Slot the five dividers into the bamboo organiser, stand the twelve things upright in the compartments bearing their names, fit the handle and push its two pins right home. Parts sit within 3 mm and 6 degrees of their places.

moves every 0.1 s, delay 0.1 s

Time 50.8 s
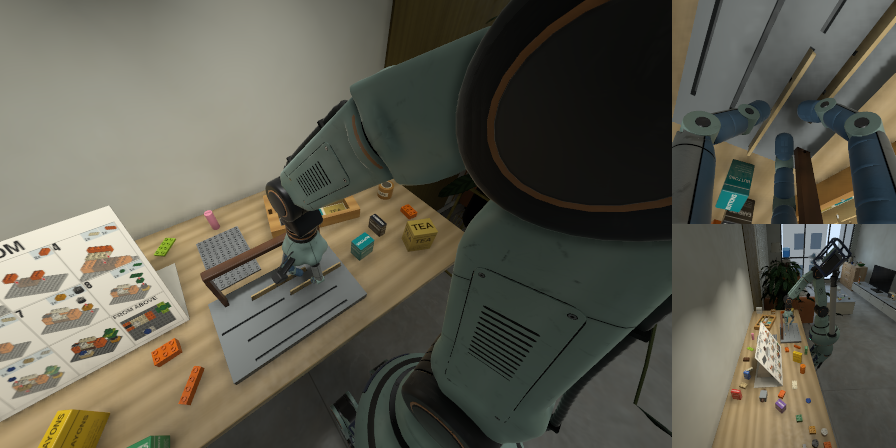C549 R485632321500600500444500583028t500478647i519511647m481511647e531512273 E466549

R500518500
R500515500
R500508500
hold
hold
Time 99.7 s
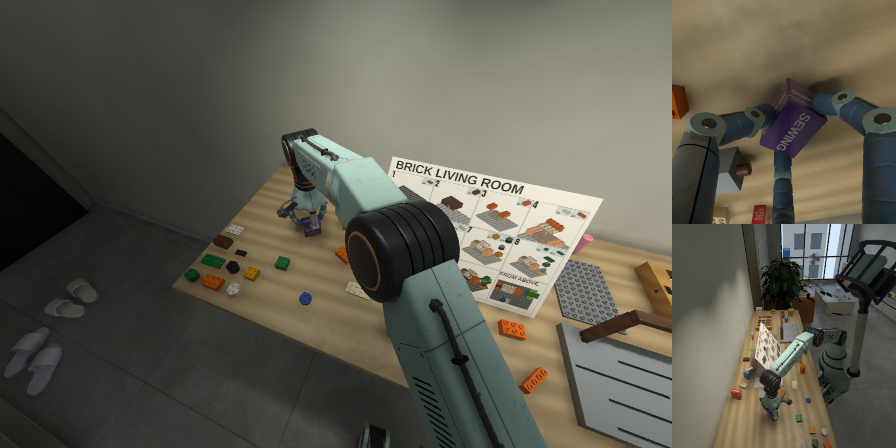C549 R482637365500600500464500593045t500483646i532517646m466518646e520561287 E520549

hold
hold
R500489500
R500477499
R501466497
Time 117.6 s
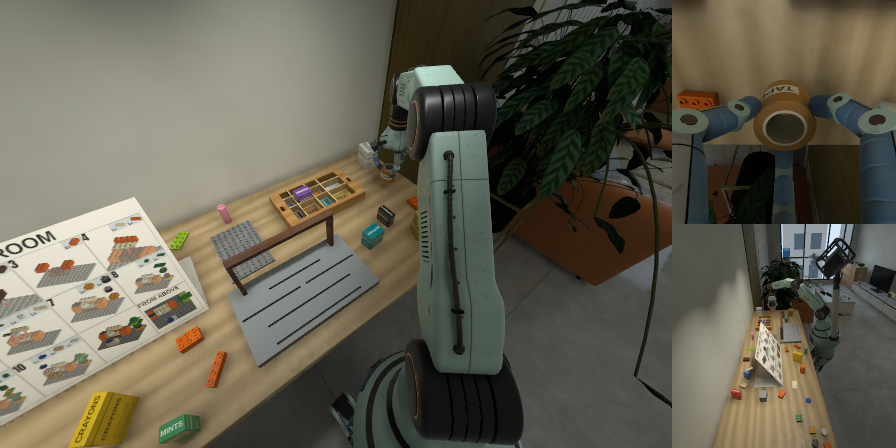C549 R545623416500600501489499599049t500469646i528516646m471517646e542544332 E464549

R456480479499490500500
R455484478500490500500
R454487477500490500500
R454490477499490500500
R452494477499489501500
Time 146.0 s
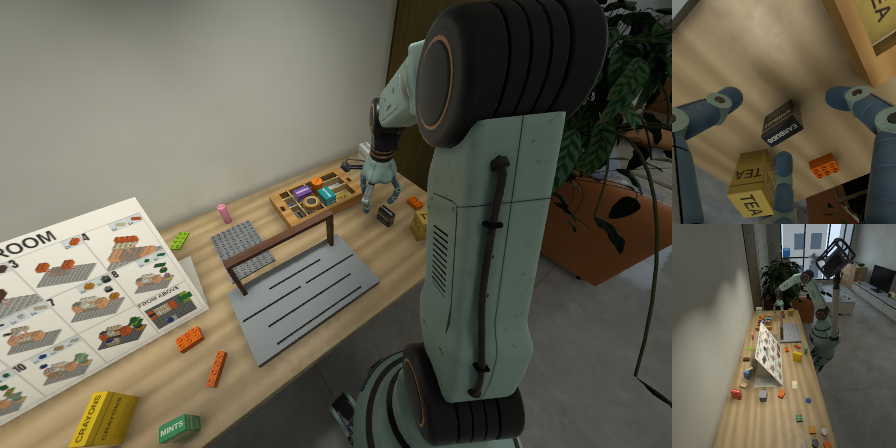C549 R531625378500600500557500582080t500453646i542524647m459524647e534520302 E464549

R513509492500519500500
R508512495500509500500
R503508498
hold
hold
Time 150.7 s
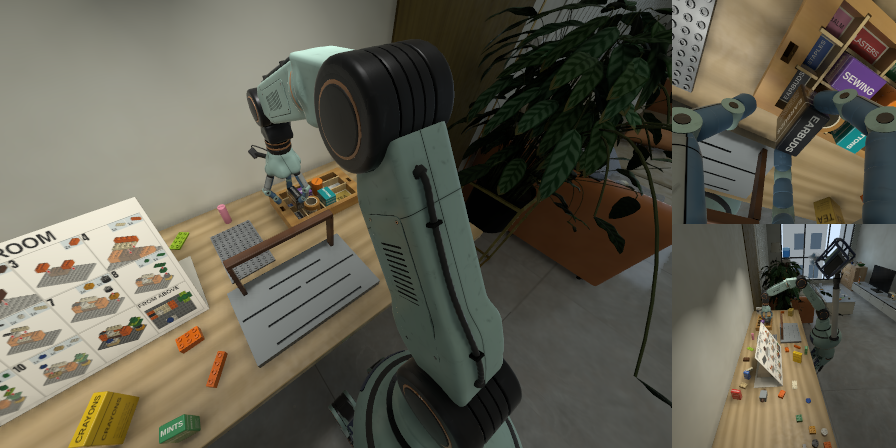C549 R467618376501600501581498559058t500465646i534518646m467518646e512528306 E464549

R501518501
R500523501499501499500
R500524500
R500522500
R501520500
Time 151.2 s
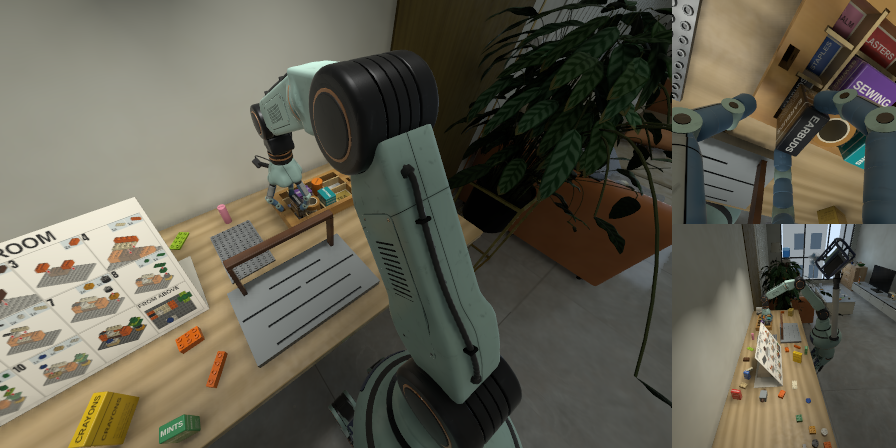C549 R468627376503600500582498557058t500465646i534518646m467518646e510531309 E464549

R500514500
R500510500
Rt500498500i498501500m502501500
Rt500494500i502503500m498503500
R500501500t500492500i504504500m496504500
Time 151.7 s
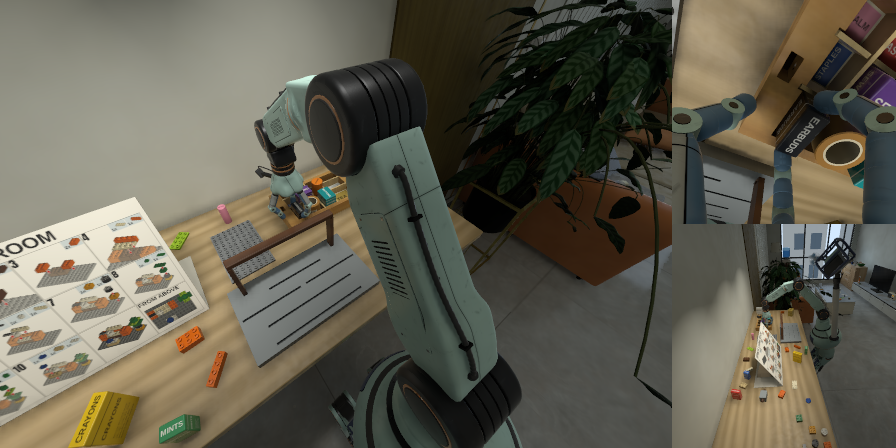C549 R468634376503600500582498558058t500464646i534518646m467518646e509533311 E464549

Ri504504500m495504500
hold
Rm498501500
hold
hold
R500489500
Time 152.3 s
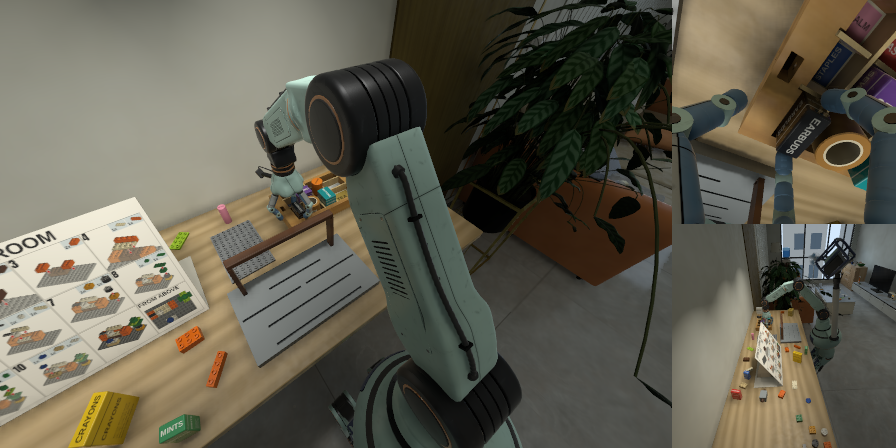C549 R468634376503600500582498558072t500457646i538522646m462522646e509533311 E464549

R500476500
R500464499
R500456500
R500453500
R500450500500500500500
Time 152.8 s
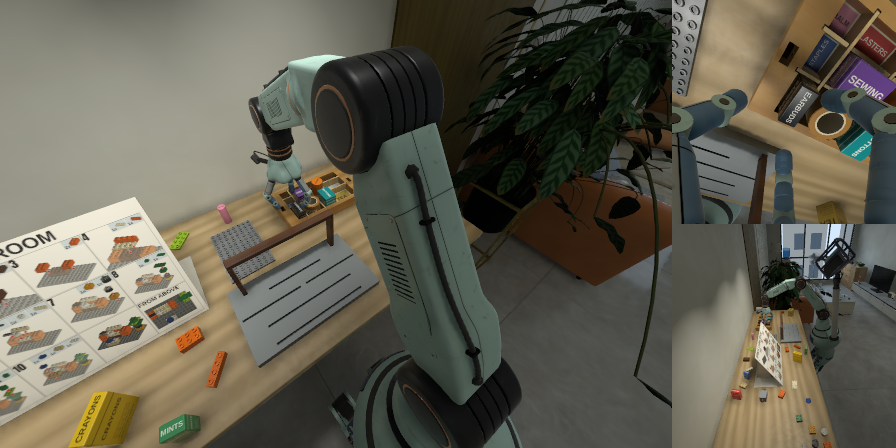C549 R468620376503600500582498558072t500457646i538522646m462522646e511529307 E464549

R500450500
R500450500
R500450500
R500451500
R500451501
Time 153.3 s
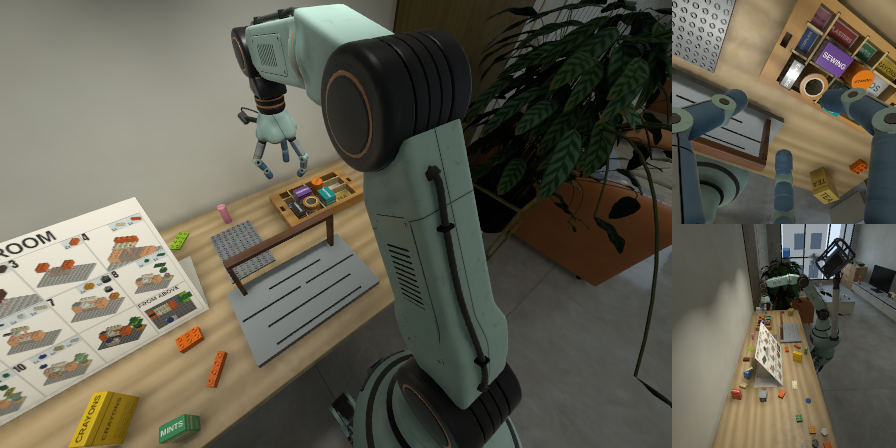C549 R468592376502600500582498558072t500457646i538522646m462522646e514525303 E464549

R499452501
R499454500
R500457500
R500467500
R500477500
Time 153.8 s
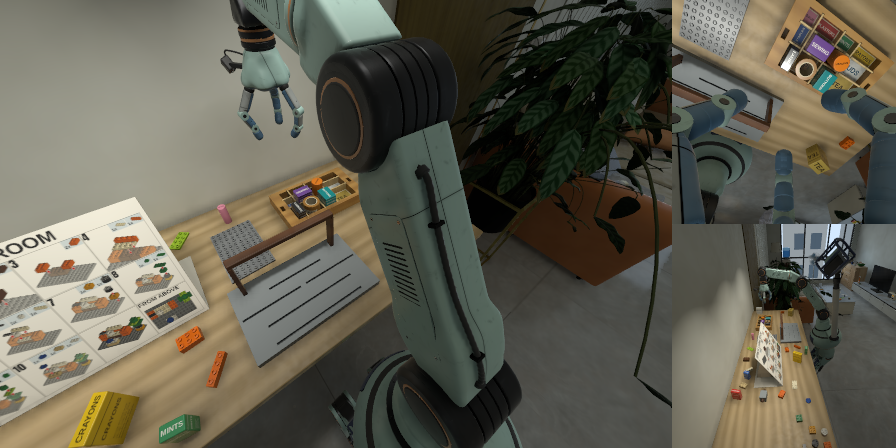C549 R468566376502600500582498558072t500457646i538522646m462522646e512528306 E464549

R500489500
hold
hold
hold
hold
R499500501
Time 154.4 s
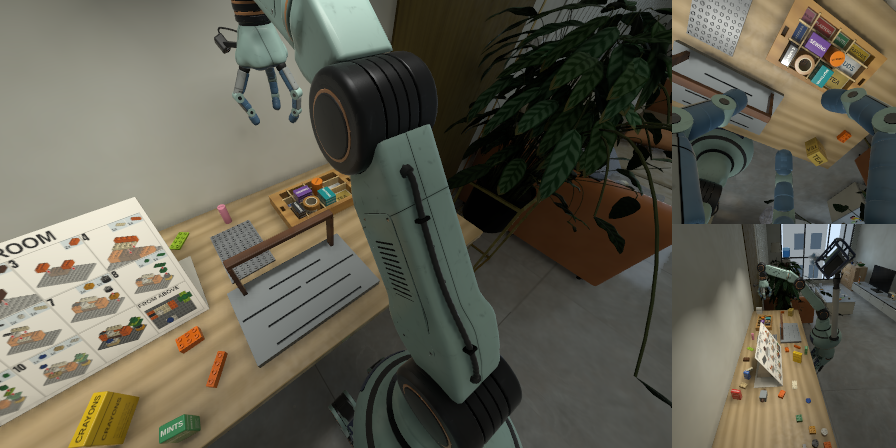C549 R468559376502600500582498558072t500457646i538522646m462522646e510531309 E464549

hold
hold
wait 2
R500500501 B500501500
B500504500
B500507500
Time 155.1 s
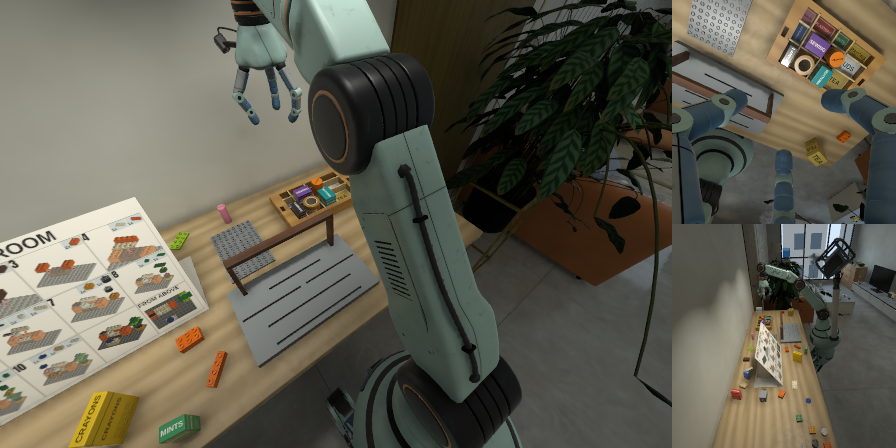C549 R468559376502600500582498558072t500457646i538522646m462522646e510531309 E464549

B500509500
B500512500
B500515499
B501517499
R499500499 B501520500
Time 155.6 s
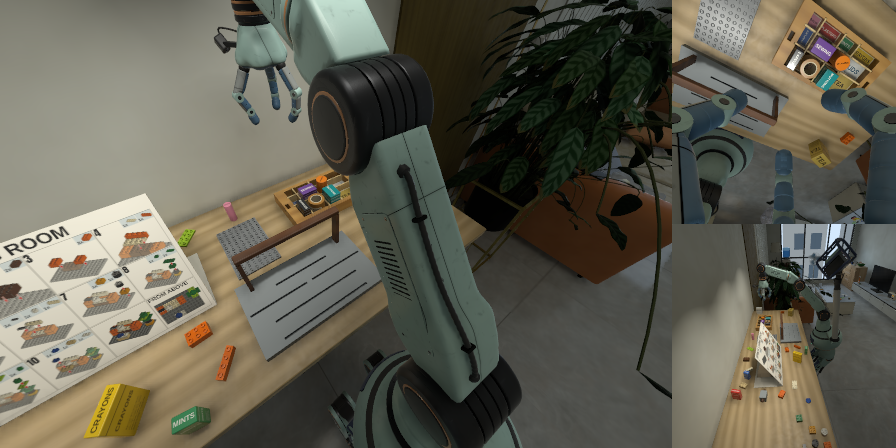C549 R468559376502600500582498558072t500457646i538522646m462522646e509532309 E464549

B500522500
B500525499
B500527499
B501529499
B501530500
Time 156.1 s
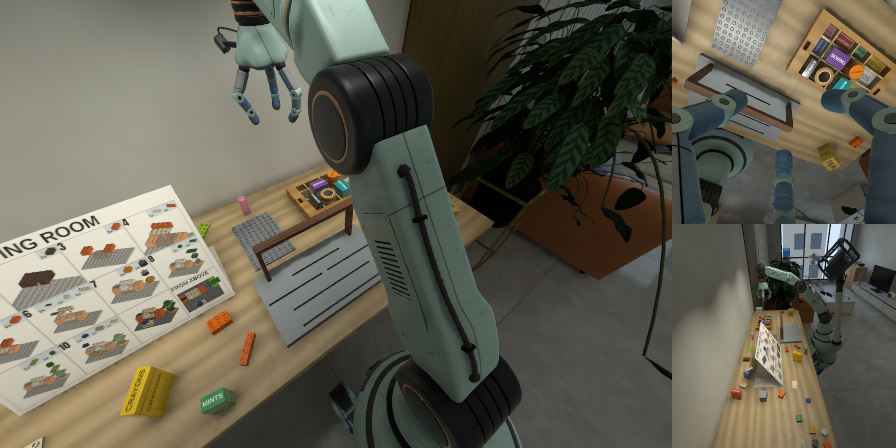C549 R468559376502600500582498558072t500457646i538522646m462522646e510531310 E464549

B500532500
B500533499
B501535499
B501536499
B501537499
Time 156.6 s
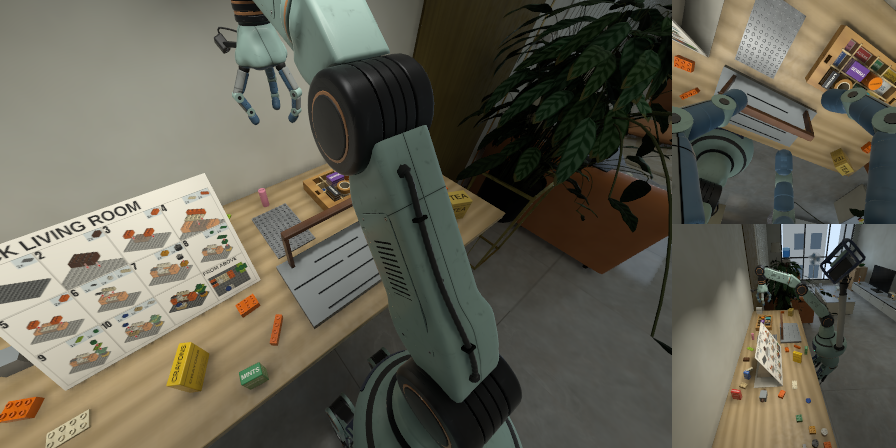C549 R468559376502600500582498558072t500457646i538522646m462522646e510531310 E464549

B500538499
B500539499
B501539499
B501539499
B500539499
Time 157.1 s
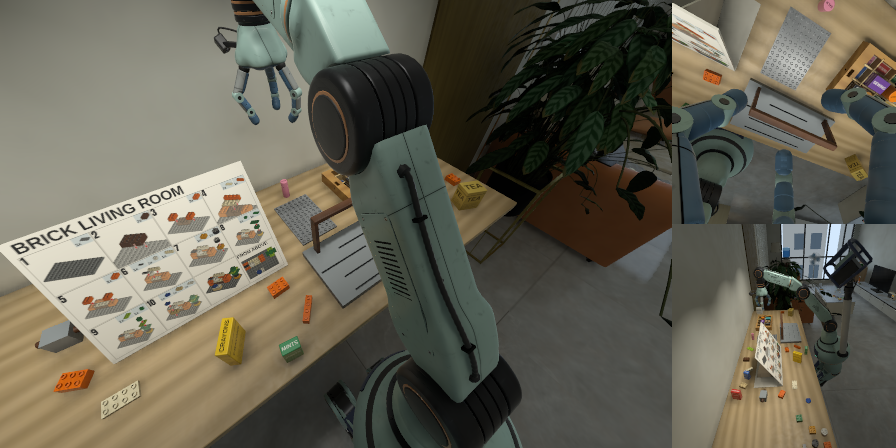C549 R468559376503600500582498558072t500457646i538522646m462522646e510531310 E464549

B500539499
B501539500
B501538500
B501537499
B501536499
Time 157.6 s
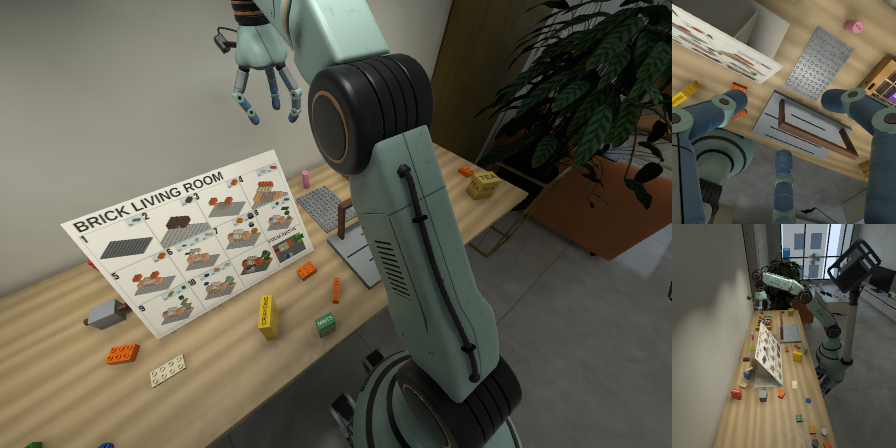C549 R468559376503600500582498558072t500457646i538522646m462522646e510531310 E464549

B500536499
B500534499
B500533499
B501531499
B501529499
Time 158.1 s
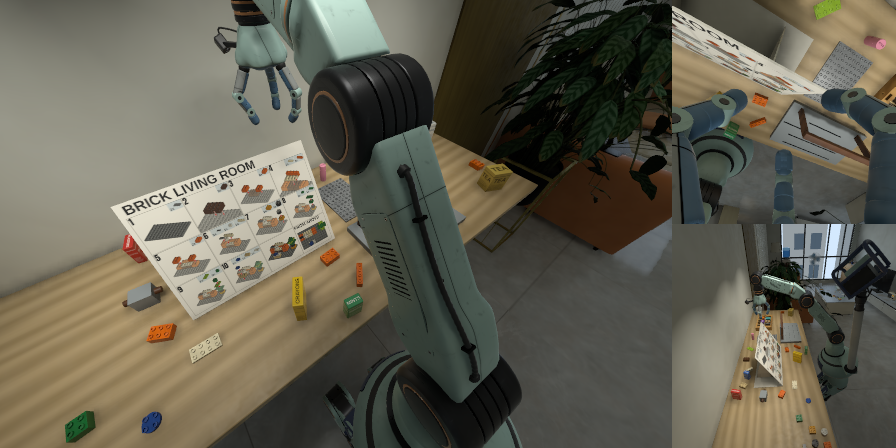C549 R468559376503600500582498558072t500457646i538522646m462522646e510531310 E464549

B500527500
B500525500
B500522500
B501520499
B501518499
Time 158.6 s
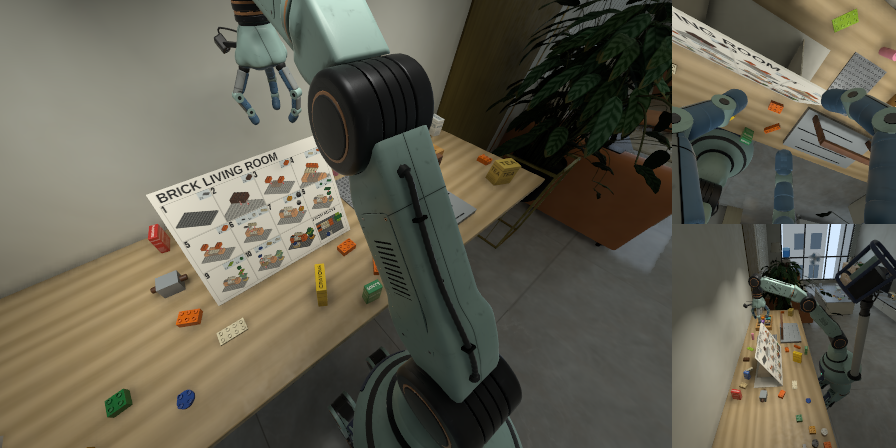C549 R468559376503600500582498558072t500457646i538522646m462522646e510531310 E464549

B500516500
B500513500
B500510500
B500507500
B500505500
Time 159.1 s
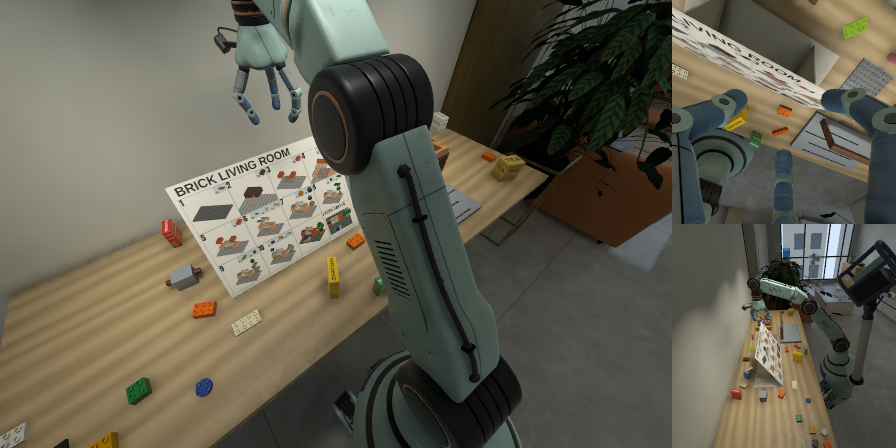C549 R468559376503600500582498558072t500457646i538522646m462522646e510531310 E464549

hold
hold
hold
hold
hold
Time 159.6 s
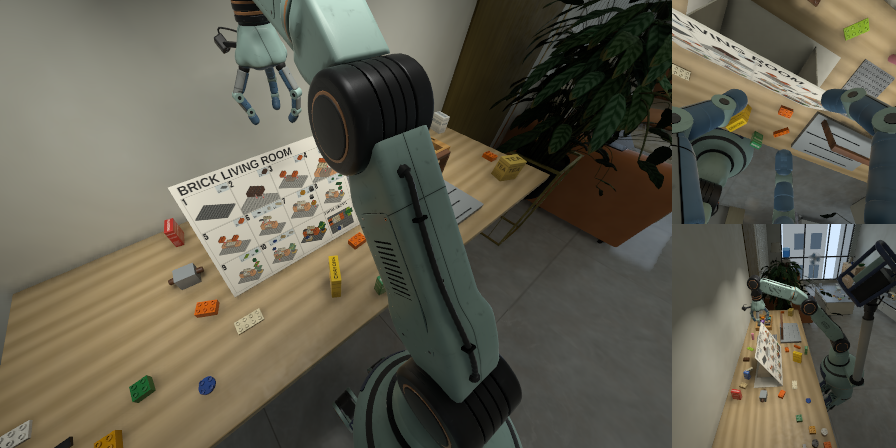C549 R468559376503600500582498558072t500457646i538522646m462522646e510531309 E464549

R489501495499503502500t500504500i496498500m504498500
R477503491497506504500
R465507490496509507500t500501500i500499500m501500500
R457513490496511509500t500506499i493495499m508496499
R455520494496512510500t500501500i500499500m500499500
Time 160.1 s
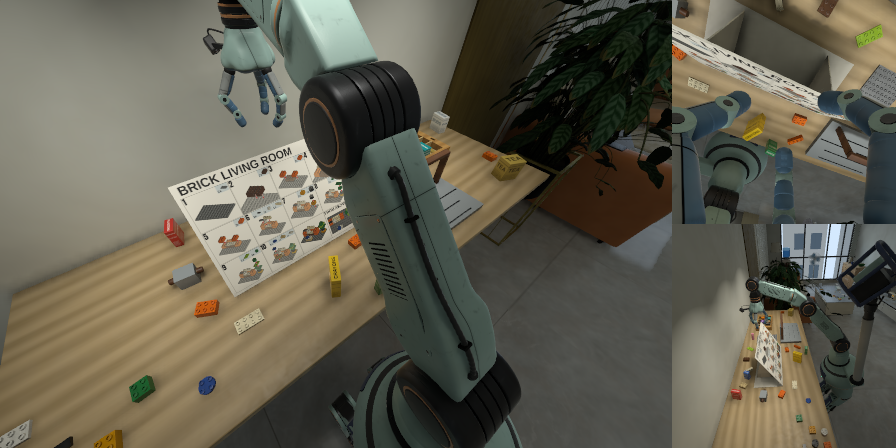C549 R458561373496600497586505550066t500460646i535521646m465521646e507534311 E464549

R456524500496512510500t500507499i491495499m508495499
R453523503496512511500t500499501i501501501m499501501
R451518503496512511500
R451516502497513511500m497502501
R453517501498513511500
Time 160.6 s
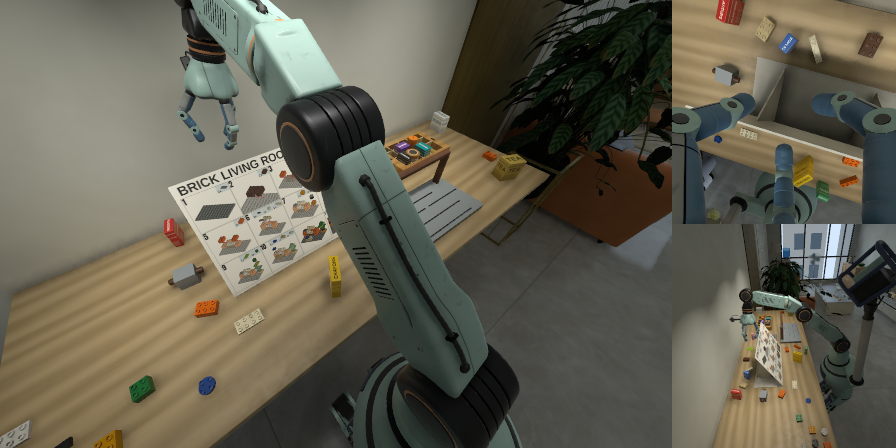C549 R432572372477597492593524529058t500463647i532518646m468519646e498542314 E464549

R462526501499509509500t500499500
R473537502500506506500
R485546502500503504500
R495551502
R500553502
